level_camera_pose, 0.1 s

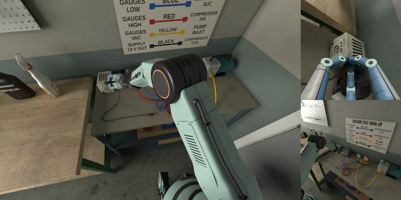R -261 550 542, -73 49 48, 28 -44 86, 6, tips 0 -14 146, 4 1 142, -13 7 146. Base. Camera 667, 0 82 58, 100 0 0
R435637385427549548528456586006t500500500i500500500m500500500 B500500500

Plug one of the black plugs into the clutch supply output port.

R435638385427549548528456586000t500502499i500499500m501498499
